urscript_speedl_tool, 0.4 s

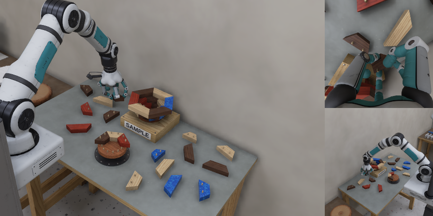R -156 961 1437, 9 99 7, 74 -11 66, 54, tips 0 -11 147, 26 -8 108, 28 37 150, -27 39 150, -25 -9 108. Base. Camera 1048, 5 58 82, 100 -8 0

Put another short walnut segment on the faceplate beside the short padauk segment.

speedl(in_tool([-0.211, -0.157, -0.072, 0.02, -0.11, 1.07]), a=5)
rq_move(192)
set_thumb([0.000, 0.000, 0.000])
set_index([0.000, 0.000, 0.000])
set_middle([0.000, 0.000, 0.000])
set_ring([0.000, 0.000, 0.000])
set_little([0.000, 0.000, 0.000])
set_base([0.000, 0.000, 0.000])
